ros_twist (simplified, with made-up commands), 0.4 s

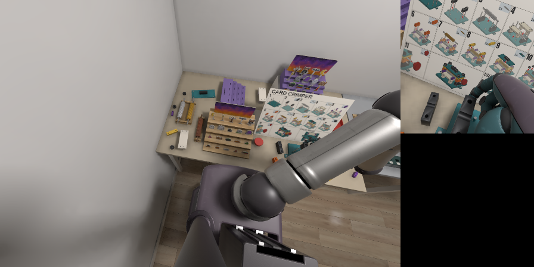R 363 -330 136, -2 37 -93, 100 0 -3, 45, tips 15 5 124, 15 87 125, 6 45 63, -11 42 56, -22 41 51. Base. Camera 2 163 881, 42 8 -90, 19 -98 0

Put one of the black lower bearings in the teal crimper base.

twist: {linear: {x: 0.001, y: 0.000, z: -0.020}, angular: {x: 0.00, y: 0.00, z: 0.00}}
gripper: {position: 0.030}
thumb: {thumb_x: 0.000, thumb_y: 0.000, thumb_z: 0.000}
index: {index_x: 0.000, index_y: 0.000, index_z: 0.000}
middle: {middle_x: 0.000, middle_y: 0.000, middle_z: 0.000}
ring: {ring_x: 0.000, ring_y: 0.000, ring_z: 0.000}
little: {little_x: 0.000, little_y: 0.000, little_z: 0.000}
cmd_vel: {linear: {x: 0.000, y: 0.000}, angular: {z: 0.000}}
